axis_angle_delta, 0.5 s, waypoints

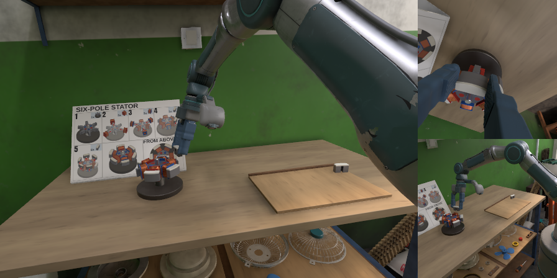R 646 247 123, -12 32 -94, -94 -33 1, 43. Base. Camera -37 245 344, 96 -12 -27, -14 -99 -5

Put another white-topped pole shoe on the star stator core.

position: -0.1 -0.1 -1.1; rotation: 0.58 -0.82 0.00 0.4; gripper: 3.3
base: 0.0 0.0 0.0
